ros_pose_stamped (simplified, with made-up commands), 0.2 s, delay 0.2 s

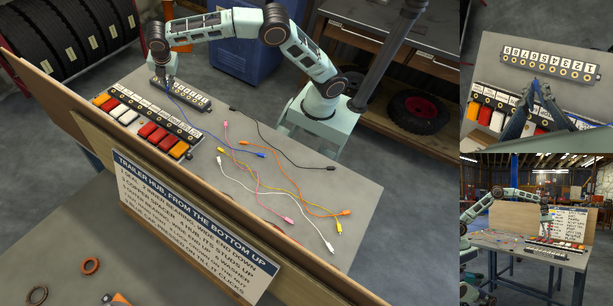R 358 -538 115, -24 -26 -93, -47 87 -13, 12. Base. Camera 941 139 836, -50 -31 -81, -56 83 3
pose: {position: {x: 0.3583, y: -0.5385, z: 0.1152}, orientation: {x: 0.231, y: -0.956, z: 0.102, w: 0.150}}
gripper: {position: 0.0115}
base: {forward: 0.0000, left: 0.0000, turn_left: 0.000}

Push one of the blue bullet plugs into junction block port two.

pose: {position: {x: 0.3395, y: -0.5215, z: 0.1513}, orientation: {x: 0.175, y: -0.982, z: 0.075, w: 0.012}}
gripper: {position: 0.0000}
